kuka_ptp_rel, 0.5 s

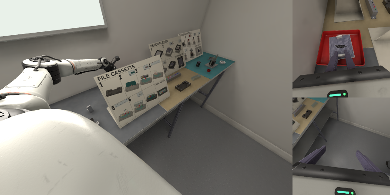R joints 47 130 -12 142 -58 62 36, 326 -327 323, 55 4 -83, 0 -100 -5, 128. L joints 74 70 -94 58 -59 36 -38, 602 588 37, 63 -10 -77, -15 -99 0, 27. Torso joints 402. Base. Head 36 45. Camera 136 49 513, 57 42 -71, 59 -80 0

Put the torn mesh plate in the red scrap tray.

R: PTP_REL {A1 -0.12, A2 0.00, A3 0.11, A4 -0.02, A5 0.00, A6 -0.01, A7 0.05}
L: PTP_REL {A1 -1.46, A2 -0.89, A3 0.51, A4 -1.49, A5 1.60, A6 -0.32, A7 -1.72}
L: GRIP(50.2)
